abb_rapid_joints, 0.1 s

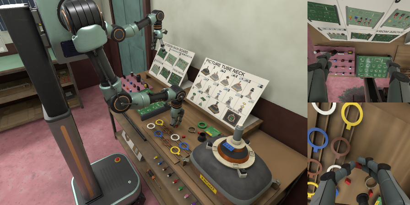R joints 5 4 77 10 -78 -25, 455 -250 54, 7 9 -99, 92 39 10, 8, tips 0 -16 146, 12 5 146, -12 13 147. L joints 53 0 55 0 -108 90, 657 238 338, 0 0 -100, 0 -100 0, 126, tips 0 75 145, 12 -74 147, -12 -74 147. Torso joints 828. Base. Camera -57 -885 760, 41 72 -56, 85 -53 -4
T_ROB_R: MoveAbsJ [4.9,4.4,77.1,9.6,-77.8,-24.9], vmax, fine, tool0;
T_ROB_R: g_MoveTo 8.0;
T_ROB_R: Set_thumb [0.0,-15.8,145.6];
T_ROB_R: Set_index [11.5,5.1,145.6];
T_ROB_R: Set_middle [-11.5,13.4,146.9];
T_ROB_L: MoveAbsJ [52.9,0.0,54.7,-0.1,-107.6,90.0], vmax, fine, tool0;
T_ROB_L: g_MoveTo 126.1;
T_ROB_L: Set_thumb [0.0,75.1,145.4];
T_ROB_L: Set_index [11.5,-74.1,146.5];
T_ROB_L: Set_middle [-11.5,-74.1,146.5];
Set_torso [827.5];
Set_base [0.0,0.0,0.0];

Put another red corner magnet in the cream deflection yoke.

T_ROB_R: MoveAbsJ [4.4,7.3,82.8,11.5,-84.3,-28.2], vmax, fine, tool0;
T_ROB_R: g_MoveTo 0.0;
T_ROB_R: Set_thumb [0.0,-12.7,144.6];
T_ROB_R: Set_index [11.5,5.0,145.6];
T_ROB_R: Set_middle [-11.5,7.6,144.9];
T_ROB_L: MoveAbsJ [53.0,0.0,54.6,-0.1,-107.6,90.0], vmax, fine, tool0;
